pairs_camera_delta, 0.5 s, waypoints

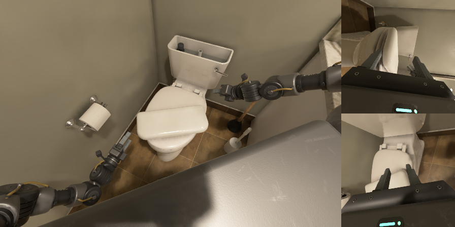R 264 -114 808, -38 -10 92, 89 24 39, 43. L -223 132 772, 41 -70 58, 21 -54 -81, 85. Camera 815, 0 -53 -85

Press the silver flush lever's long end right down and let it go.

R: position x=+33 y=-83 z=-6 rotation rx=+12.8 ry=+16.1 rz=+6.8 grip=-25 | L: position x=+0 y=+0 z=+0 rotation rx=+0.2 ry=+0.2 rz=+0.1
